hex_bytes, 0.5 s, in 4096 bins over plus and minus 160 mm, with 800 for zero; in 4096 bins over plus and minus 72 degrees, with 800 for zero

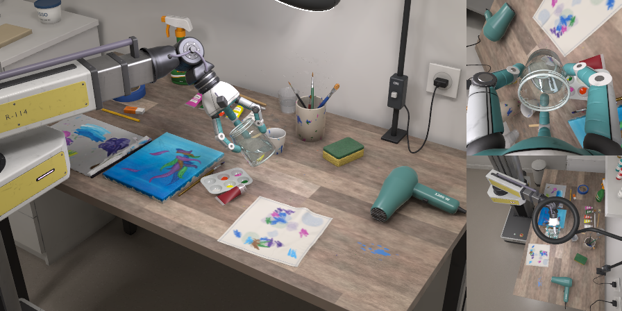R 9 841 1435, 57 78 -27, -75 63 20, 68, tips 0 -43 146, 37 21 146, -35 21 146. Camera 982, -2 53 85, 100 3 0

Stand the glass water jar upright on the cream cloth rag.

C3F715BBD5AA7E48F1A00800800800800800800800800800
